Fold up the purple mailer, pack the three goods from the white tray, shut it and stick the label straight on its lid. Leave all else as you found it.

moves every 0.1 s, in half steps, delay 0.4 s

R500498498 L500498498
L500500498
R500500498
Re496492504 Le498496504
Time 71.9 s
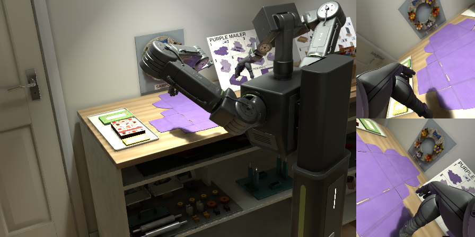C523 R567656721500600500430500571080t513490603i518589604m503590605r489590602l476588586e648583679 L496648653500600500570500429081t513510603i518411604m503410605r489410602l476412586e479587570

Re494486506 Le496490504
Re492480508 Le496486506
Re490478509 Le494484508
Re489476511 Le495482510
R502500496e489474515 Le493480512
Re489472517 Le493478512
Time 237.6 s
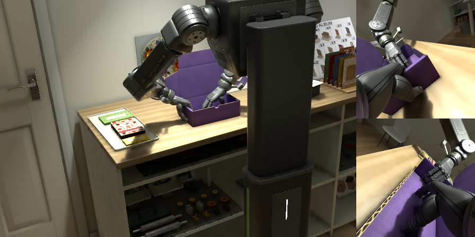C523 R530684688499600501408499462073t512497605i518582606m503583605r490583602l477583589e612605677 L497683673518598491407514466003t517466603i518450605m503451605r490451601l477451592e459617604

Lt500501500i500497500m500497500r500497500l500497500
Ri500501500 L502486498502498500500t498511500i500492500m500492500r500491500l500492500
Rt500499500 L504472496504494502500t497519500i500486500m500487500r500489501l499485500
L506454494508490506500t497516500i500489500m500489500r500489501
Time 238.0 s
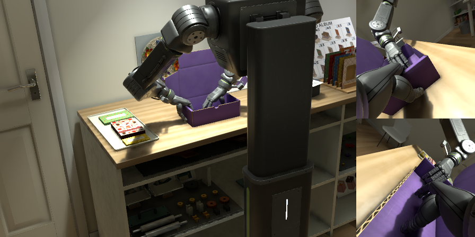C523 R530684688498600500408499462072t513497605i518581606m503583605r490583602l477583589e612605677 L497683674518598491407514466009t517469604i518448605m503448605r490449601l477449592e459617604

L508434494513488509500t498509500i500495500l500492500e456474466
L504422492517488509500
L492422492516492505500l501499500
Rt500501500 L488438493514496501500
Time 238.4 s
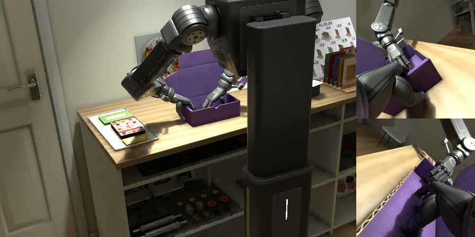C523 R530684688498600500408499462073t513497605i518582606m503583605r490583602l477583589e612605677 L498679674517598494408514463035t514484604i518436605m503437605r490438602l476436592e456616601

Ri500499500 L490464497
hold
hold
hold
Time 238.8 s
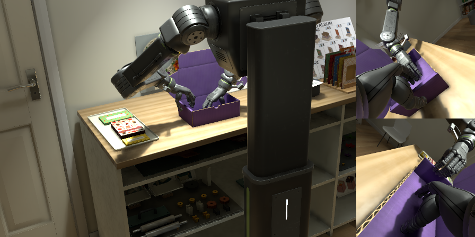C523 R530684688498600500408499462073t513497605i518583606m503583605r490583602l477583589e612605677 L497666673513599504409513460040t513487604i518435605m503435605r490435602l477433592e449611595

R502502498t500499500i500501500
hold
hold
hold
Rt500501500 L502498496
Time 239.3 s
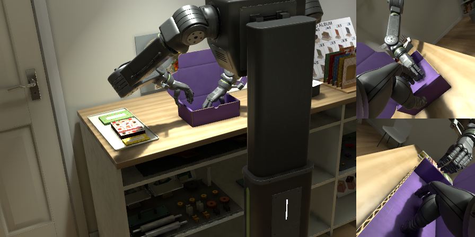C523 R530684688498600500408499462073t512497605i518583606m503583605r490583602l477583589e612605677 L496665673513599506410514460040t513487604i518435605m503435605r490435602l477433592e448610594

Ri500499500
Rt500502500
Rt500501500
hold
Rt500499500i500501500
L498500500
L484500501
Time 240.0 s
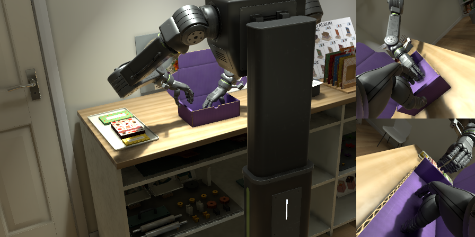C523 R530684688499600500408499462072t512498605i518582606m503583605r490583602l477583589e612605677 L496664673513599506410514460040t513487604i518435605m503435605r490435602l477433592e448610594

L472502501
Rt500499500 L474504499
L484508499
L494516498
Rt500501500i500499500 L500522498
Rt500503500i500498500m500499500 L502526498
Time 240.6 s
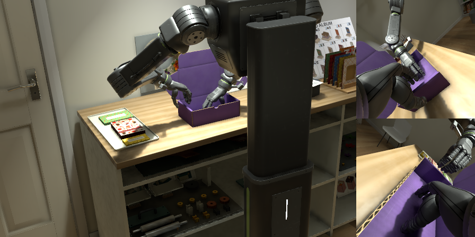C523 R530684688498600500408499462073t512497605i518583606m503583605r490583602l477583589e612605677 L493665673513599506410514460040t513487604i518435605m503435605r490435602l477433592e447610593

L500528498500500502500
L500528498
Rt501500500i500501500 L500530498m500500502
Lm500500503
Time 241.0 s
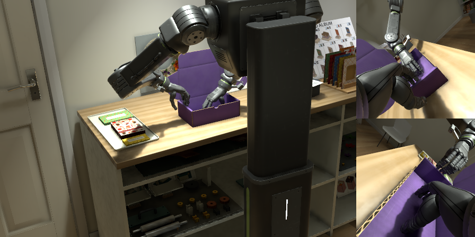C523 R530684688499600500408499462072t512498605i518581606m503583605r490583602l477583589e612605677 L492667673514599506410515460039t513487604i518435605m503435604r490435602l477433592e448611593

Rt501499500 Lm500500504
Rm501500500
Rt501498500i500501500 Lm500500505
Lm500500506
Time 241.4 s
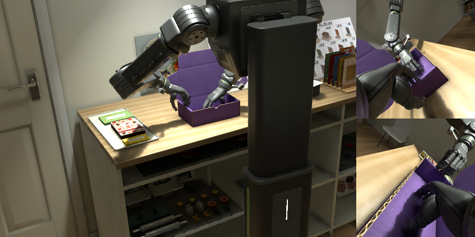C523 R530684687499600501408499462071t512499605i518582606m503583605r490583602l477583589e612605677 L492668673514599508410516460040t513487604i518433605m503435602r490435602l477433592e449612594

Li499503500
Lm500499507
Lm500498507
R498486502500502498500t501499500r500501500e501484510 L498518498t499506500i500495500m500489507r500493500l500493500
R496460504t501497500i500502500m500502501r500502500l499502499 L504500504t499512500i500487500m500481505r500487500l500488498
R494434508498504498500t500495499i500504499m500504500r500504500l499503498 L504486506t499516500i500480499m500476504r500484500l500486496
R498420508498506498500l500504498 L504472506t500518499i500484499m499471501r500484500l500487495
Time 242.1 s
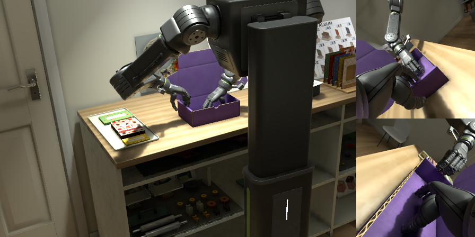C523 R530684687499600501408499462073t512497605i518583606m504583605r490583602l477583589e612605677 L492668673515599508410517460039t513487604i517435605m504437603r490435602l477433592e449612593

R508416506500508500500t500497499 L490456501498498504500t500518497i500484496m499482495r500485497l500489494
R520416503502508500500 L471458489500498506500t500517494i500485493m500490493r500483494l500488492
R542420508504508502500i500503499e557452509 L443464481502496508500t501517491i500483490m500488490r500481490l499486489
R571424516506508502500e580446500 L415472476502494508500t499514491i500486491m500492492r500487492l497485487
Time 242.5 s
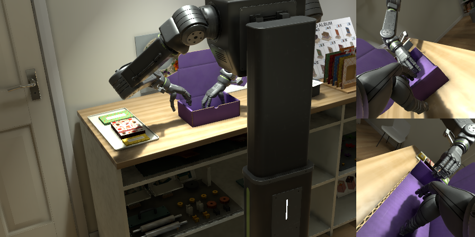C523 R529676689500600500407500464080t513493604i518585606m504586605r489587602l477584588e614599680 L492667675513599506410515460076t512503604i517416605m504413608r489418603l477417589e448611594

R595430525508508504500e600446489 L396480473505494510500t498509494m500491493r500491494
R610438530510510503500 L390488470505496510500t500504496m500495496r500495497
R614448532510510503500 L392494468503498512500r500497498l499497497
R618454534512510503500 L394496468503500510500l499497497
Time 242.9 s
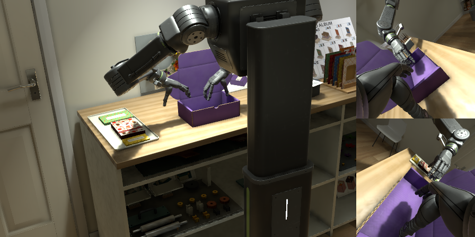C523 R536662691499600503405500468080t513492604i518584606m504587605r489587602l477586587e624590682 L484660672509599507410512458081t513524596i517397596m503398598r489397594l477404580e444606591

R622462536512510503500 L396498469503500510500
R626468539514510503500 L396500469503500510500e485474479
R606478532512510501500 L396502469503500510500e485472483
R565486521 L396502467503500510500e489478485
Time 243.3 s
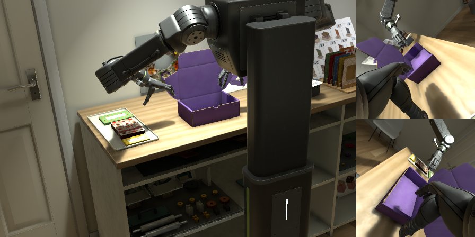C523 R554652697497600509403500474080t513492604i518585606m504587605r489587602l477586587e643582677 L465659667503599509410507457081t513528592i517394593m503393594r489392591l475399574e439601583

R528494509504502500500 L396502467502500508500e491484488
L396504465502500508500
L414502472502502508500
R500500498 L449500483
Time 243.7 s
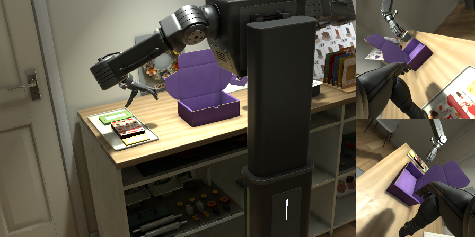C523 R572647703496599517402500479080t513492604i518585606m504587605r489587602l477586587e656577668 L447659662498599511410503457081t513528592i517394593m503393594r489392591l475397573e436597580

hold
R502500498 L498498496
hold
hold
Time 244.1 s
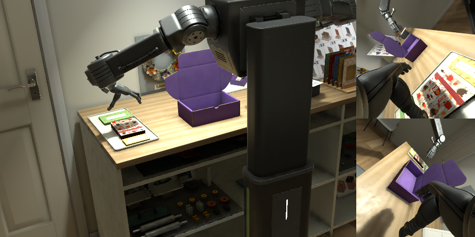C523 R573647703496598517402500479080t513492604i518585605m504587605r489587602l477586587e656577667 L431659658495599513409501458081t513528592i517394593m503393594r489392591l475397573e435595578

L506536502500498498500i500501500r500501501l501501501
L510572503502498496500t500499501m500501500
L514600507
L514604507502500498500
